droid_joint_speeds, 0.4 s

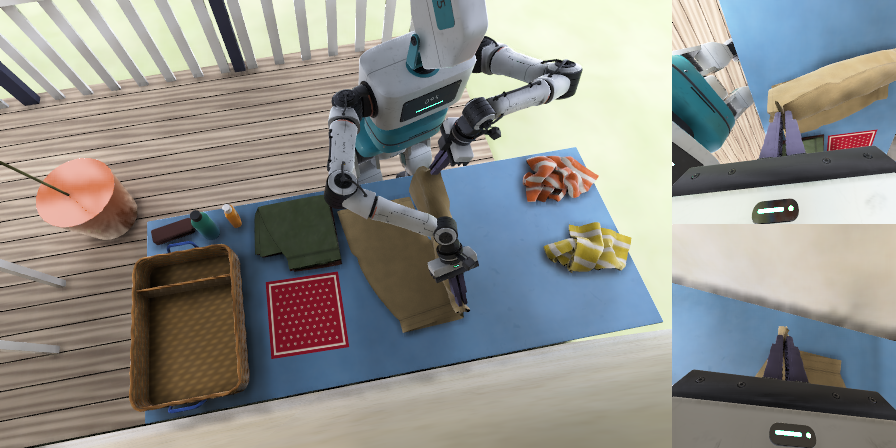R joints 100 33 -104 81 -114 56 66, 704 -182 165, 65 2 -76, -8 -99 -10, 5. L joints 116 8 -83 94 120 -87 -18, 332 -79 289, -6 -19 -98, 96 -30 0, 6. Torso joints 328. Base. Camera 740 -579 1296, -35 14 -93, 43 90 -3

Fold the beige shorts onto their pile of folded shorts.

[-0.05, -0.24, 0.06, -0.21, 0.06, -0.04, -0.12, 1.00, 0.05, 0.16, -0.05, 0.12, 0.03, 0.03, 0.09, 0.95, -0.001, 0.000, 0.000, -0.162]
